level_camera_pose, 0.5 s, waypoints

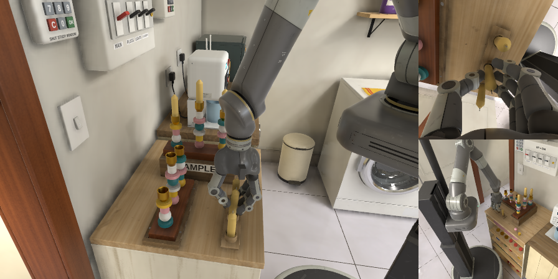R 75 489 542, 0 100 0, 99 0 11, 16, tips 0 -19 175, 30 16 177, 0 21 178, -30 13 177. Base. Camera 564, 1 48 87, 100 -2 0
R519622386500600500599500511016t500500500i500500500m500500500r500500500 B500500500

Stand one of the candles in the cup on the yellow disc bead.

R507602382500600500600500510002t500505498i500499500m500491497r500498500
